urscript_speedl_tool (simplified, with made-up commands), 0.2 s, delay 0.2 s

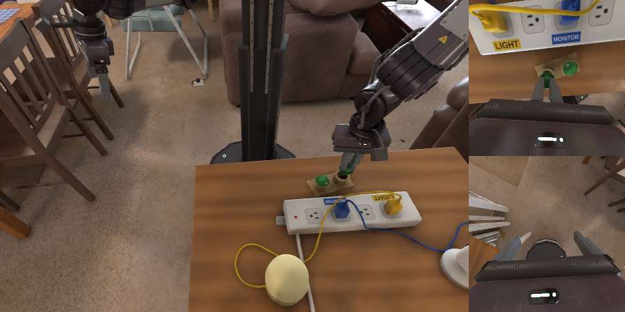R -375 396 595, -21 97 -14, -56 0 83, 110. L 264 546 415, 0 100 0, -99 0 14, 11. Base. Camera 1382, -4 77 64, 100 5 0

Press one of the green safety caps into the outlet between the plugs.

right: speedl(in_tool([0.000, 0.000, 0.000, 0.00, 0.00, 0.00]), a=5)
right: rq_move(0)
left: speedl(in_tool([0.026, -0.004, -0.010, -0.01, -0.01, -1.78]), a=5)
left: rq_move(255)
set_base([0.000, 0.000, 0.00])
